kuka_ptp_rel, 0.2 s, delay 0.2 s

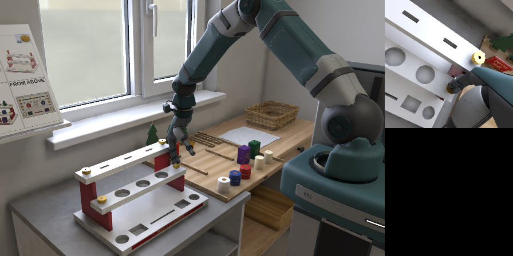R joints 95 44 95 39 6, 32 -497 962, 11 57 -82, -15 -80 -58, 96, tips 15 -12 123, 23 104 125, 6 102 126. Torso joints 740. Base. Camera 763 198 1439, -70 -63 -35, -68 73 3

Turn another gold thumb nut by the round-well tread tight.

PTP_REL {A1 -0.80, A2 -0.03, A3 0.19, A4 -0.07, A5 24.77}
SET_middle({middle_x -0.5, middle_y 1.5, middle_z -0.9})
